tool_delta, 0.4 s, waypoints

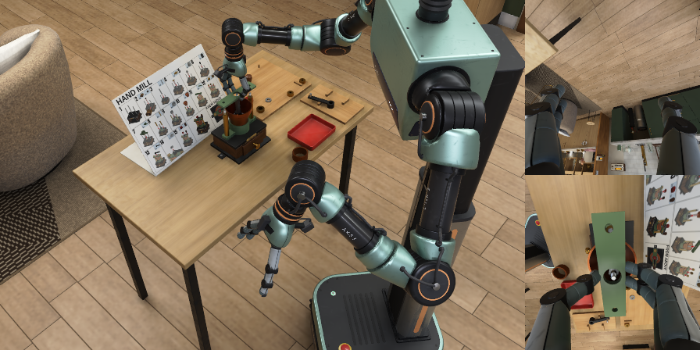R -112 1149 1463, -1 100 0, -73 -1 69, 30, tips 0 -24 145, 12 23 147, -12 23 146. L -36 971 665, -43 89 -13, 27 0 -96, 126, tips 0 75 145, 12 -74 147, -12 -74 147. Base. Camera 1382, -2 73 69, 100 2 0

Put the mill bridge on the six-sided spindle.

R499501508500500500486t500526489i500478492m500480493 L500500500 B500500500
